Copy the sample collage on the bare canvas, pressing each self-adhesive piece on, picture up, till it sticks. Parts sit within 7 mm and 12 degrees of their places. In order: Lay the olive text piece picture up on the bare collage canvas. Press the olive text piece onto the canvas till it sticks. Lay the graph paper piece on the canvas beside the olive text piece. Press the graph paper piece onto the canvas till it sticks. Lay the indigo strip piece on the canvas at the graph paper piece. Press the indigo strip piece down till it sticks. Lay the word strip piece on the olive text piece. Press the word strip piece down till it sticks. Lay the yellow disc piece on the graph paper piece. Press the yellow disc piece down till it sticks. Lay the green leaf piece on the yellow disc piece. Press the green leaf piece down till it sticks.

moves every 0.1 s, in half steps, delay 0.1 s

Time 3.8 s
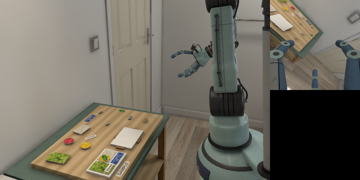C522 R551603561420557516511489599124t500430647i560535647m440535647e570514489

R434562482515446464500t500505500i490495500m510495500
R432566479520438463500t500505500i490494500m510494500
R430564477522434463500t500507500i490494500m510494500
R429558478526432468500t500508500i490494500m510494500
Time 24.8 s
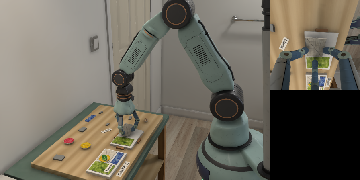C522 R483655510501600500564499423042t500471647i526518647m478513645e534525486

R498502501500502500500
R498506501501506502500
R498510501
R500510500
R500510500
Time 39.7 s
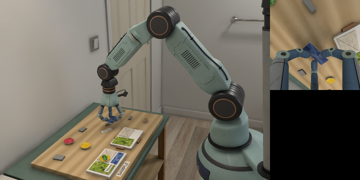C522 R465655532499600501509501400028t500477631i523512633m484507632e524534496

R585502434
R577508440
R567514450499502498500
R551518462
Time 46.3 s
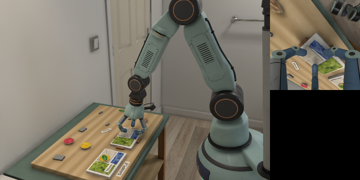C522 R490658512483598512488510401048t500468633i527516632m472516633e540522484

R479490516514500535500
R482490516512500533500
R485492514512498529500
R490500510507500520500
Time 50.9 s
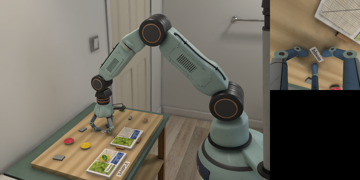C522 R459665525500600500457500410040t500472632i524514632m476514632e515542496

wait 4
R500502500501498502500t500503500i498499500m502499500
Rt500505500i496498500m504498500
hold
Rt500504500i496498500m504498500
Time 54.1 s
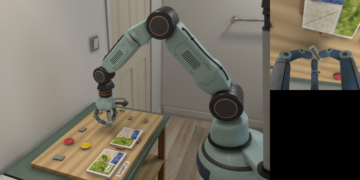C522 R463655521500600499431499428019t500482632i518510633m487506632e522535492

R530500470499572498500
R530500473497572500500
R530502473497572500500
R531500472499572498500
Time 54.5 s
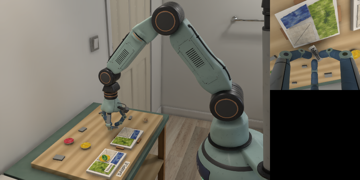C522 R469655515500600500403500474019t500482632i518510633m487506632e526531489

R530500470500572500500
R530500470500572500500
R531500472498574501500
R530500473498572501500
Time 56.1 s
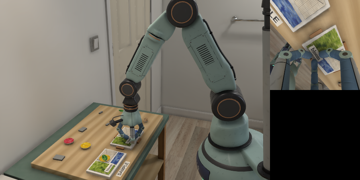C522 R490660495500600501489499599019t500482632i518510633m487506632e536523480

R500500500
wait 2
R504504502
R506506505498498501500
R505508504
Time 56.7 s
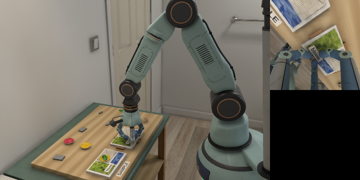C522 R490660495500600500489499599019t500482632i518510633m487506632e536524480

R503510500
R502512499
R500500500
hold
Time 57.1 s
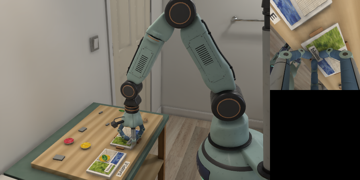C522 R491662495499600500488500599019t500482632i518510632m487506632e535524481

hold
hold
hold
hold
R500500500500500497500
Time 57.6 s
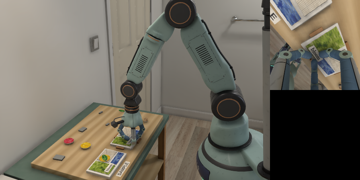C522 R491661495499600500488500599019t500482632i518510633m487505631e535524481

Rt500499500i497499498m500502500
R500498500t500492501i504503499m492506501
R500496500t500487502i509506499m487510501
R499490498501500502500t500488501i510506500m487509501
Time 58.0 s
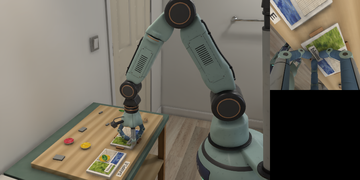C522 R491661495500600500488500599019t500482632i518510633m487506632e535524481

R495488496502500506500
R490488493504502512500t500497499m495503500
R483490490507504520500
R478492487509506528500
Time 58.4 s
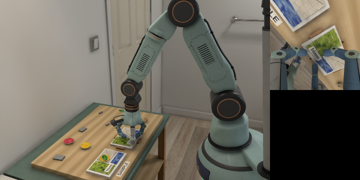C522 R490659495497600501488499599046t500469633i527516632m474515633e538523480

R472492483508508534500
R471492482504508539500
R470492480500506540500
R472492483498506537500
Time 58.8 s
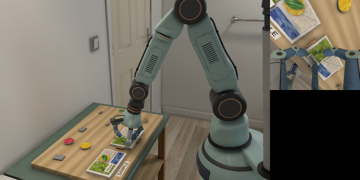C522 R483657492473596508495490599048t500468632i528516632m472516633e542520477

R476496485498504531500
R483502490498502521500
R488506494498502514500
R498512497
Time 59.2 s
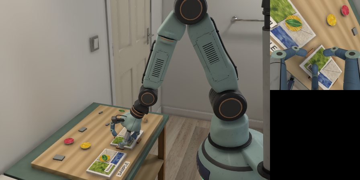C522 R477656489452587508501491600048t500468632i528516632m472516633e541521477

R502514499
R502512499
R500512500
R500512500
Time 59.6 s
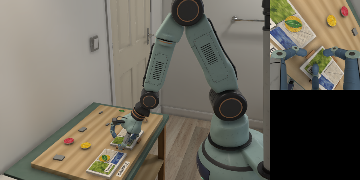C522 R477658488450586508501491600047t500468632i528516632m475516631e539522477

Rm495499503
Rm494499503
Rm492499504
Rm491499504
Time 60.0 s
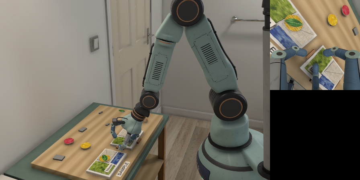C522 R478658488451587509501491600045t500468632i528516632m477516631e538522477

hold
Rm490499504
Rm490499504
R497508500t500498503i503501504m486501508
R497502500498500501500m485501508
R497496500499500498500t500498502i502501503m484501508
R490488500498498497500
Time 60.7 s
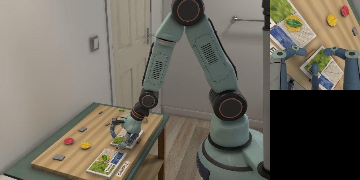C522 R477658488451587509501490600049t500467634i529517634m474516634e539522477

R478478501498498494500m488502503
R455480504499498486500
R431486504499496476500m504501498
R409498506499492468500t500499501m509500496
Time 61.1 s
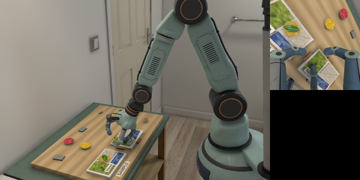C522 R472654489457590508499491600059t500466635i530517636m459517640e541521477

R396508505498492464500m510500496
R396516508497492462500
R403522508495492466500
R425524506494494472500
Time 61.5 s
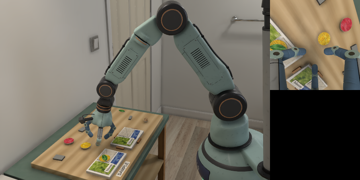C522 R452656490482598505492494599055t500465636i530517636m469518636e524531479

R448522504495496476500
R471516502496498485500
R488510501498498494500
R498504501
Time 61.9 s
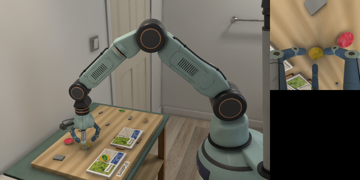C522 R440660491500600500488500599054t500465636i530517636m469518636e510545481

hold
R500500500
hold
hold
R501504502
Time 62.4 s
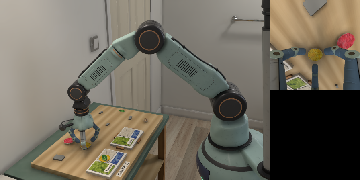C522 R440661492500600500487500599054t500465636i530517636m469518636e509545481

R504506505500502500500
R502510503
R501510502
R500512500
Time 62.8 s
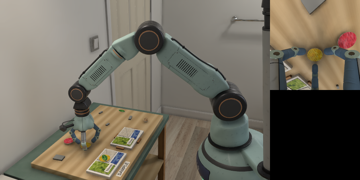C522 R441663492501600500488500599054t500465636i530517636m469518636e509546481

R500512500
R500512500
R500510500
R500500500
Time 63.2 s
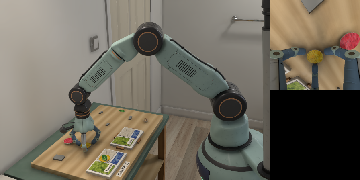C522 R441665492500600500488500599054t500465636i530517636m469518636e508547481

hold
hold
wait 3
R500498500t500503498i496498497m505497497
R500496500500500503500t500504497
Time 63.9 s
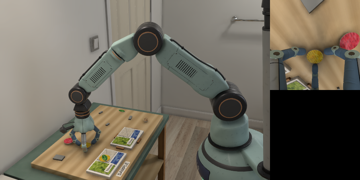C522 R441664492500600500488500599054t500465636i530517636m470518636e508547481

Ri496498497
Rt500503499i497498499m503498499
Rt500502499i495497499m505497499
hold
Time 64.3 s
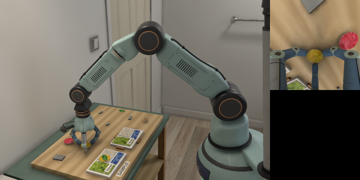C522 R441664492499600500488500599045t500469633i526515633m474515633e509546481

Rt500497502i495497500m505497500
Rt500497502i499500500m500499500
Rt500501500i497499499m503498499
Ri496498497m503498497
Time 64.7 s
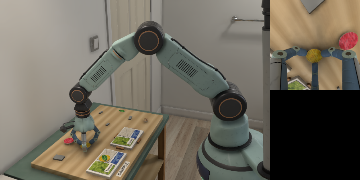C522 R441664492499600500488500599040t500468634i523513633m478512633e509546481

Rt500503498i496498498m504498498
Rt500502498
R500500500
R500496500
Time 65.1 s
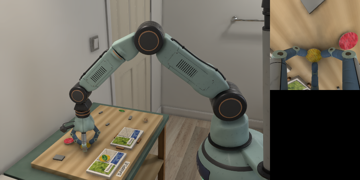C522 R441664492499600500488500599038t500469633i522513632m479512632e509546481

R500490500500498497500
R503480500
R508474504500500500500
R524472512
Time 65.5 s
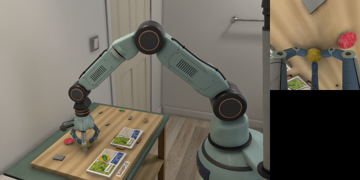C522 R441662492501600500487500599038t500469632i522513632m479512632e509545481

R544474519
R569478528
R589486538
R601494544
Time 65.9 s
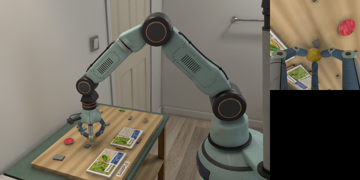C522 R450656496500600500487500599038t500469632i522513632m479512632e517537482

R606500545
R598508541
R586514538
R566518528500502497500
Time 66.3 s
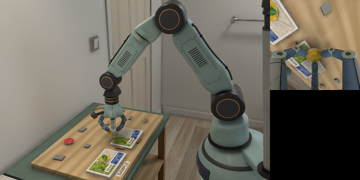C522 R472656505499600499487500599038t500469632i522513632m479512632e528528485

R543518518
R522514509502500499500
R508510504
Ri497497498
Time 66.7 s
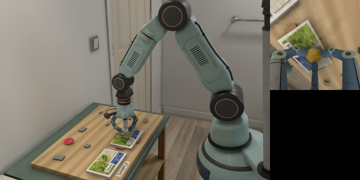C522 R483659510500600500488500599038t500469632i522513632m479512632e531527487

hold
hold
R500502500500502500500
R500504500500508500500
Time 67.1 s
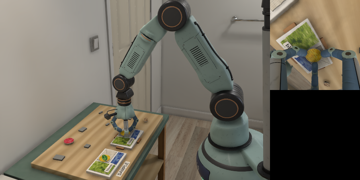C522 R483660510500600500488500599038t500469633i522512632m479511632e531527487

R500508500500508500500
R500510500500504500500
R500512500
R500510500
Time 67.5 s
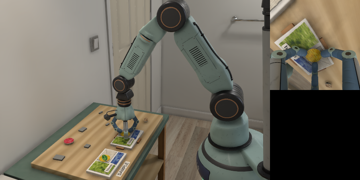C522 R483661510500600500492500600038t500469633i522512632m479511632e530528487

R500500500
hold
hold
hold
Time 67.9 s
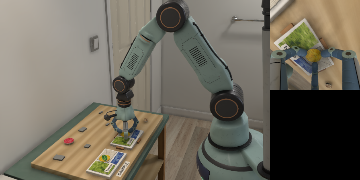C522 R483662510500600500492500600038t500469632i522512632m479511632e529528487

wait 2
Rt500501500m501499499
R500498500i499499500m501500500
Rt500499502i501501500m499501500
R500494500t500498503i503502500m498502500
R497490500502502503500
R496486498503502508500t500499500i505503500m494503500
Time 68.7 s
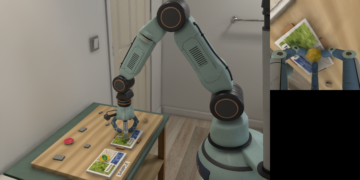C522 R483661510500600500492500600039t500468634i523513632m479512632e530528487

R492486493509504516500t500502497
R486490491514508525500t500502497
R480492487515510534500m498502500
R476492485514512542500m499501501
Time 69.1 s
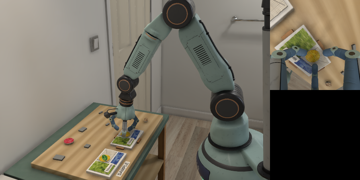C522 R480658509486599508498491600047t500469632i528515632m473515632e534525484

R475490484509512548500t500499500
R474490482504510549500
R476488485501508544500
R480490487499506538500
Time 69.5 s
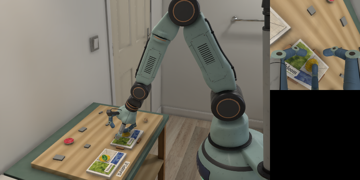C522 R474656505454587517510486599048t500468632i528516632m472516633e538522481

R486496491499504528500
R491504494499502518500
R496510498
R500514500501500502500
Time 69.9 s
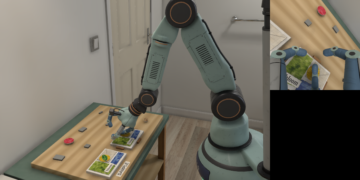C522 R471655504440578517515490598048t500468632i528516632m472516633e536524481

R503512500501500502500
R502512499
Rm496500501
Rm494500502
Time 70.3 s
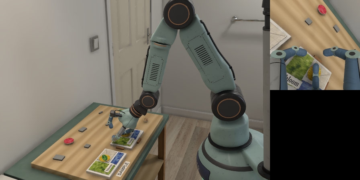C522 R471657503440578518515489598045t500468632i528516632m477516631e534525481

Rm492500502
Rm491499503
Rm491499503
R498508501m490499503
Rm489499503
Rm489499503
Rt500500501m493499503
R500502500t500503500i496498499m499498501
R500496503498500501500m501497500
